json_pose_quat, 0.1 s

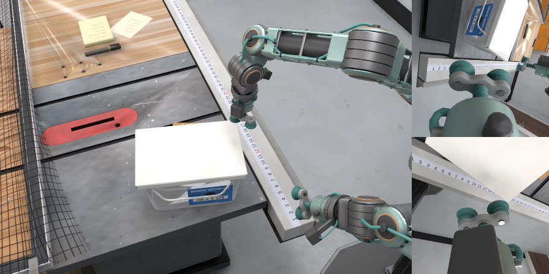R 512 -374 260, 0 0 -100, 65 -76 0, 40. L 504 -67 295, 31 -71 -63, -3 -67 74, 40. Camera 854 373 1148, -19 -62 -76, -94 33 -3
{"right": {"position": [0.512, -0.374, 0.260], "rotation": [0.002, 0.938, 0.347, -0.002], "gripper": 0.040}, "left": {"position": [0.504, -0.067, 0.295], "rotation": [0.404, 0.901, 0.050, 0.151], "gripper": 0.040}}

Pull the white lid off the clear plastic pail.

{"right": {"position": [0.538, -0.350, 0.231], "rotation": [0.002, 0.915, 0.404, 0.002]}, "left": {"position": [0.513, -0.080, 0.262], "rotation": [0.474, 0.861, 0.071, 0.169]}}
